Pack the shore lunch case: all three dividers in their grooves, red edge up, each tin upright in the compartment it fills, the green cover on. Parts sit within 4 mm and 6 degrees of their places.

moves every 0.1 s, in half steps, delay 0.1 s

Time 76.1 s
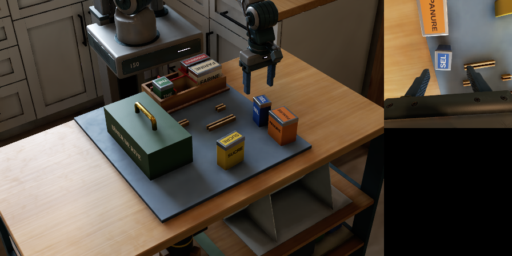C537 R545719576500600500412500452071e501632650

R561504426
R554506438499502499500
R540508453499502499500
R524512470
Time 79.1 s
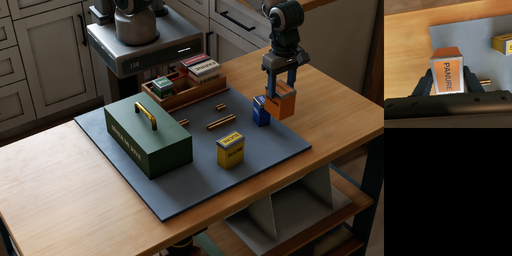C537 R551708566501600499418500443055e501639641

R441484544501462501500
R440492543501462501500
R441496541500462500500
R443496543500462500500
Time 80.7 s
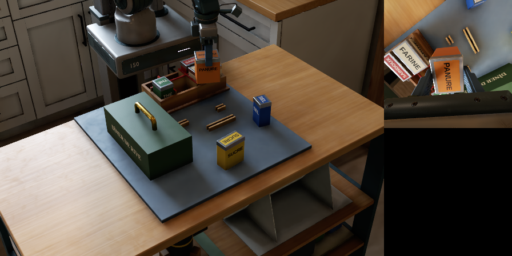C537 R498704604501600499521499402055e461601671

R441498541500464500500
R445500540500464500500
R451502536500468500500
R458506529500474500500
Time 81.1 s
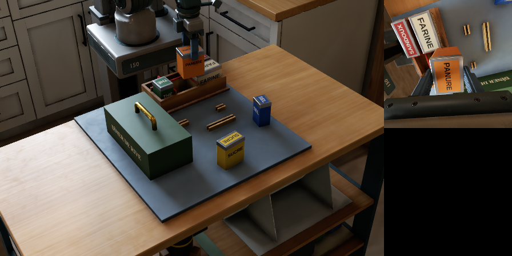C537 R486705613501600499546499411055e452597679

R471510520501482501500
R485512511501490501500
R493508505500496500500
hold
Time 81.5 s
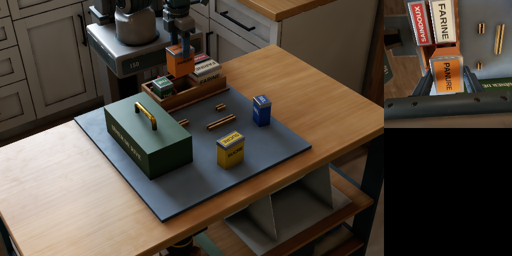C537 R482707616500600500554500416055e450597680

hold
hold
R501508499
R500520500500498500500
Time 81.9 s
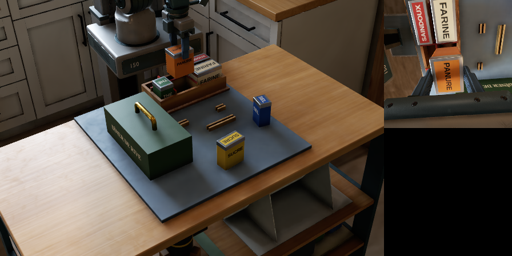C537 R482707616501600499554499416055e450597680

R500536500
R500546500
R500548500
R500546500
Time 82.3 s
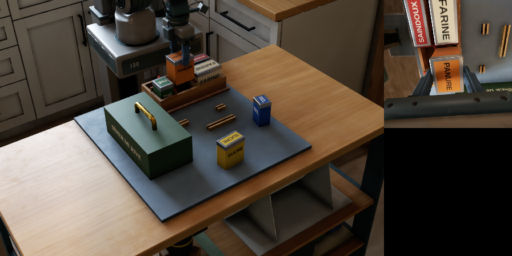C537 R482717616501600500555499416055e454598675

R500552500
R500560500e539516465
R500550500e534516471
R500532500
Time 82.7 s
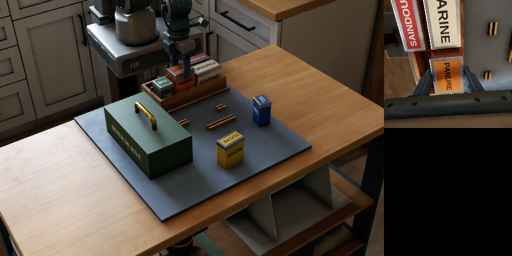C537 R482729616501600500555499417055e462602667

R499514501
hold
hold
R500502500500500500510
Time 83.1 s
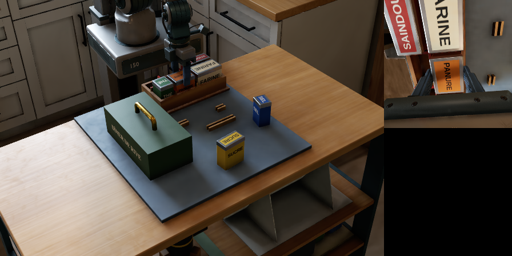C537 R482731616500600499555499416055e463602666

hold
R500500500
hold
R499490501
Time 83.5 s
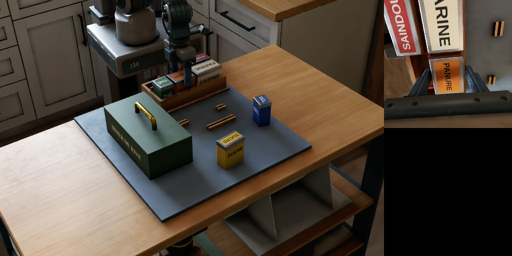C537 R482731616501600500555499416065e463602666

R500474500
R510452495
R522432488500502500500
R544436475500506500500
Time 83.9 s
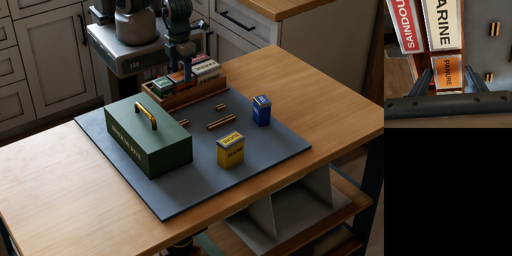C537 R484721615501600499554499416065e459600671

R567460461500508500500
R587486452500508500500
R592500449500510500500
R591506450500510500500
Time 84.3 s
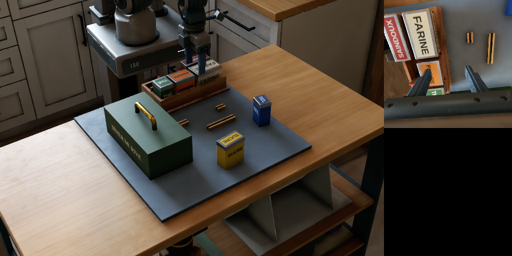C537 R501716605500600500549499413065e467604666

R591508450500508500500
R591508450500508500500
R591506450499510499500
R591506450499510499500
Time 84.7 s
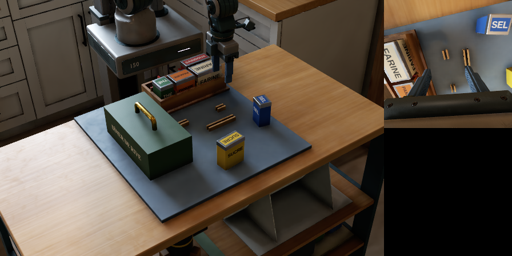C537 R521718594500600500543500410065e480613657

R590508452500510500500e562554464
R581510455500508500500e558554469
R570512461499506499500e545550471
R550514472499506499500e531540477
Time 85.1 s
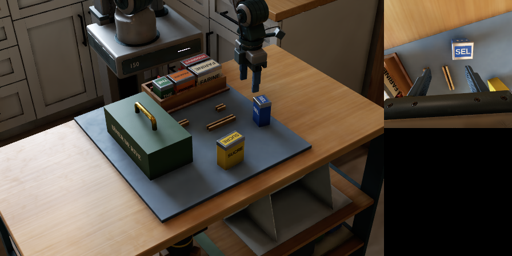C537 R537719585500600500538500407065e492624649

R529516483e519528485
R515512492e510514492
Re504504498
hold
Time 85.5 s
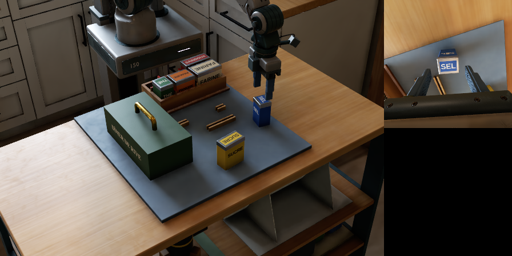C537 R543722582500600500535500406065e495628647

hold
R499512499
R499526499
R499538499
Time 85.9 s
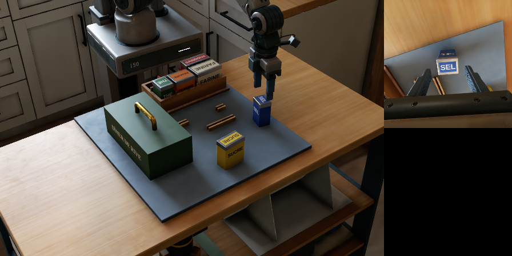C537 R543725582500600499536499407065e496629647

R500542500
R500536500
R500524500
hold
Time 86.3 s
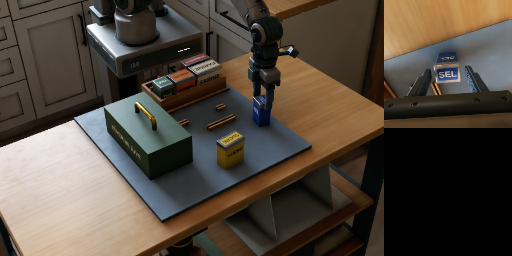C537 R543732582500600499536499407065e497632645

R500502500
R500500500501500499470
hold
hold
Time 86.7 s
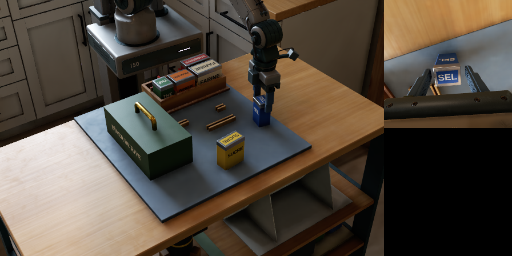C537 R543733582501600500536500407047e497632644

hold
R497496500
R493482502500504500500
R485466505500508500500
R463452517500516500500
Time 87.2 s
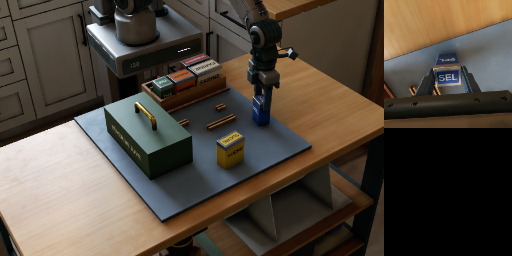C537 R542730582501600500534500406046e496630646

R440444527500526500500
R427448533500534500500
R421460534500536500500
R422470532501536501500e461452546
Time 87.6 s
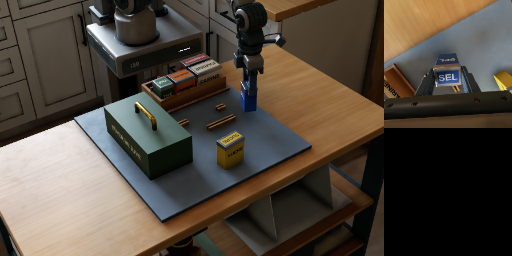C537 R529720588501600499513499401046e486617655

R421472534501536501500
R422472535501536501500
R421472534499538501500
R421474534500536500500
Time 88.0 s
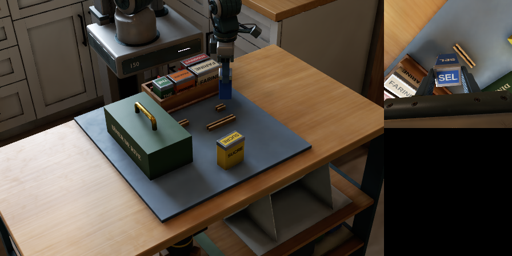C537 R512714595501600499486500401046e477608664

R422474535501536501500
R422474532501536501500
R422474532501536501500
R422474535500536500500
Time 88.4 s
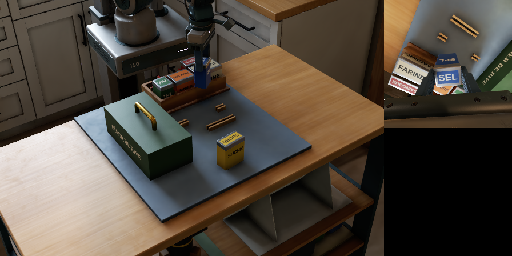C537 R495708603501600499459500409046e464601672

R421474534500536500500
R421474534501536501500
R422476532501536501500
R424482534500536500500
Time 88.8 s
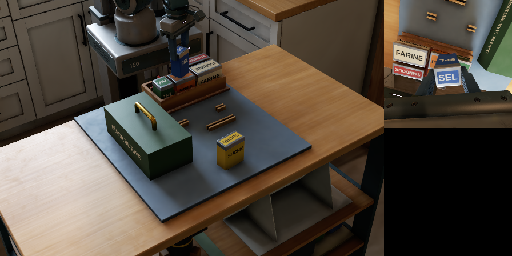C537 R478703610501600500435500424046e449597682

R425490532500536500500
R435506527501530501500
R449520521501524501500
R472528513500514500500
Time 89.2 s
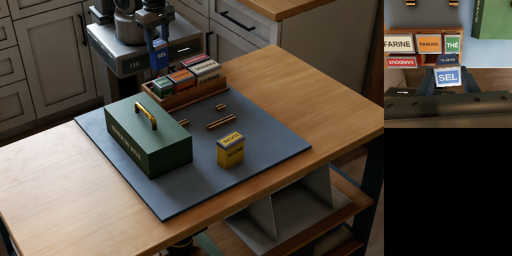C537 R462703617501600500419500442046e439596688

R489526506
R497514500
hold
hold
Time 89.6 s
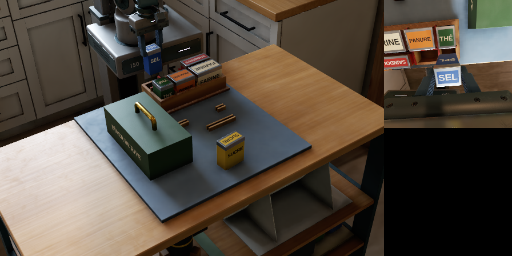C537 R460707618501600500416500445046e440596687

hold
hold
R500500500
R500506500
R501516499499502501500
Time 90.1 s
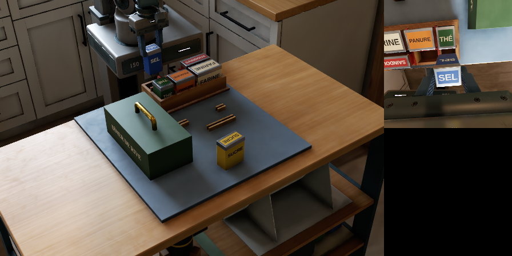C537 R460708618501600499416500445046e441596686

R503528497
R501542499
R500548500
R500546500
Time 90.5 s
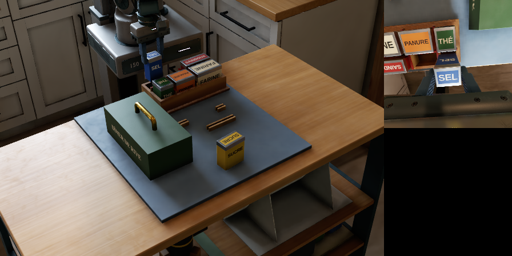C537 R460716618500600499416500446046e447597681

R500550500
R500560500
R500558500
R500542500
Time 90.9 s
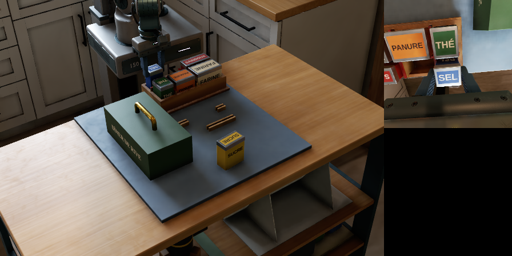C537 R460728618500600499416499446046e457599672

R500522500e523510480
R500508500e514506494
hold
hold
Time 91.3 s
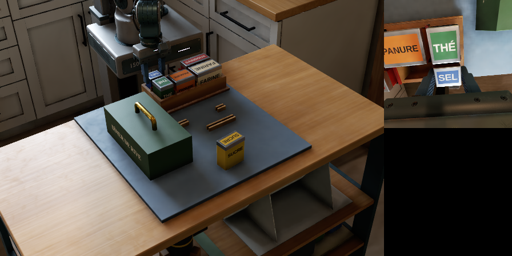C537 R460731618500600499416499446046e460601669

hold
R500502500500500500511
hold
hold
hold
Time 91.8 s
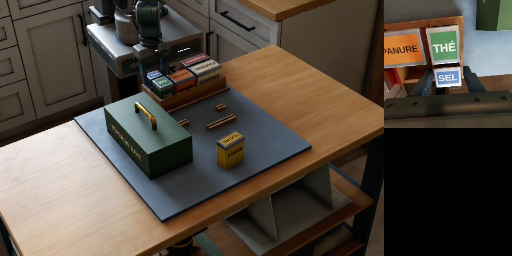C537 R460731617500600499416499446057e460601669

R500490500
R500472500
R511456485500498500500
R526446462
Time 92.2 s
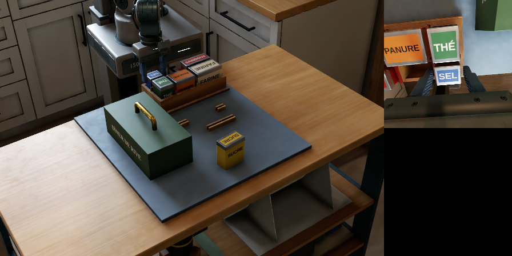C537 R461726616500600499416500445057e457599673

R544452437500498500531
R554472422500498500500
R560490416500496500500
R561500412500496500500
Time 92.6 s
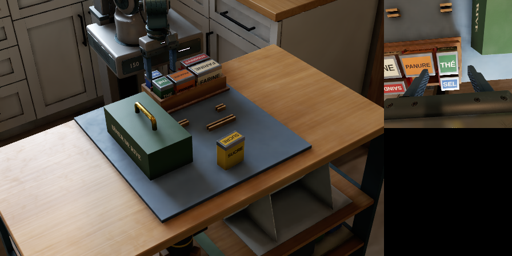C537 R470719603500600499417499444088e464602667

R561502412
R562502413500498500500
R562500413500496500500
R561500412499496499500e547550445
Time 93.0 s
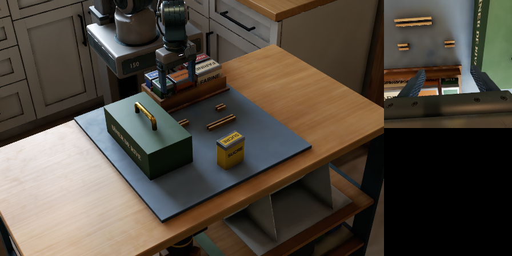C537 R486719582500600500419500442088e476611654

R559500413499496499500e544554445
R561500415e538556443
R561502412499498499500e531560439
R561502412499496499500e528568436
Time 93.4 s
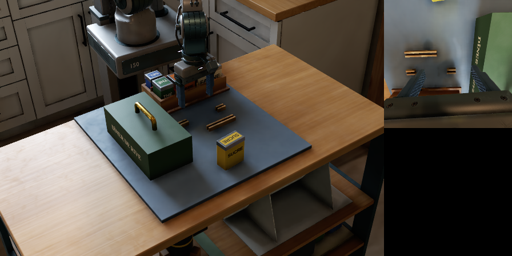C537 R497719565500600500420500440088e484624642

R558502412500496500500
R561500412
R557502419499498499500
R547506430
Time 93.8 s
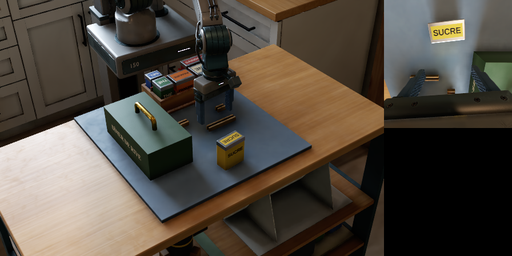C537 R511720544500600500422500438088e488643627

R536510449499498499500
R522514466499498499500
R512510484
hold
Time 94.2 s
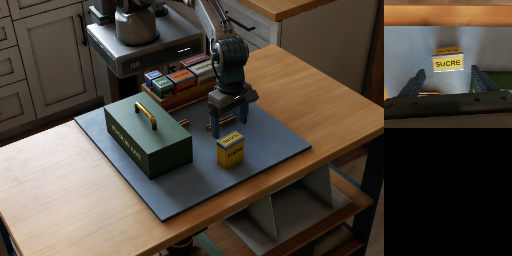C537 R517722536500600500422500437088e488655619

hold
R500500500
hold
R500508500
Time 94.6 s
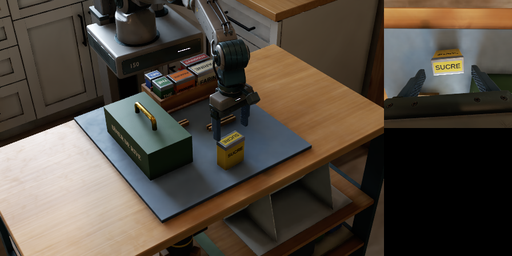C537 R517722536500600500422500437088e488655619

R500522500
R500530500
R500530500
R500520503
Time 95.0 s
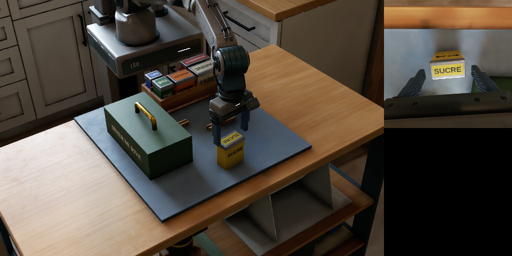C537 R517728536500600500422500437088e488657619

hold
R500500500
R499500499500500500472
hold
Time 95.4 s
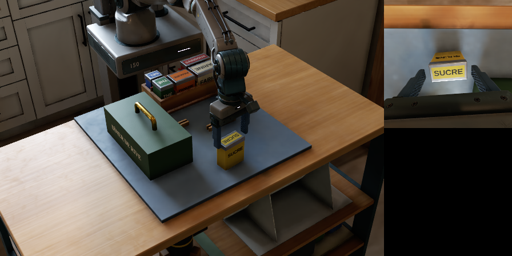C537 R517729536500600499422500437071e488657619

hold
hold
R499498501
R497484506
R494466516
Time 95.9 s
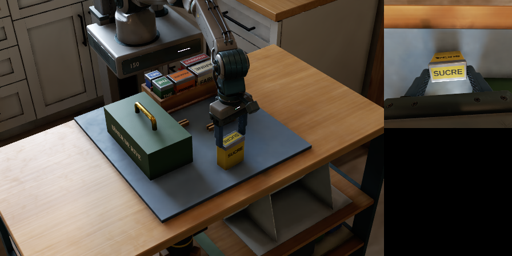C537 R517729536500600500422500437072e488656619

R481450542
R468444568500502500500
R460450586500504500500e498392582
R457460593
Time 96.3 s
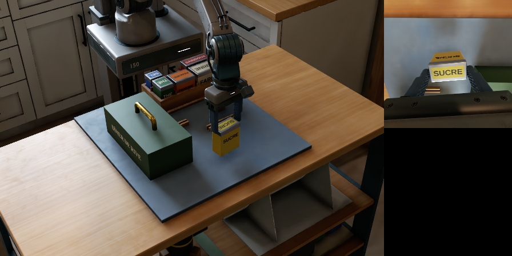C537 R511717549501600499421500438072e488636632

R455468594501502501500
R454472596501504501500
R454474596
R455474594500504500500
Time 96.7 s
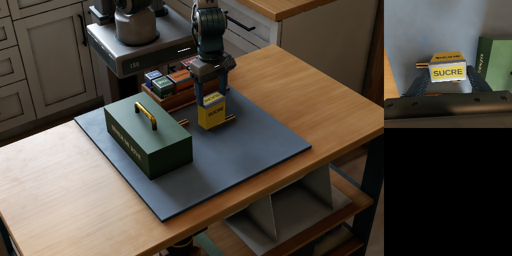C537 R502712568501600499420500440072e482618650

R455474594
R454474596501504501500
R454474596
R455474594503504500500
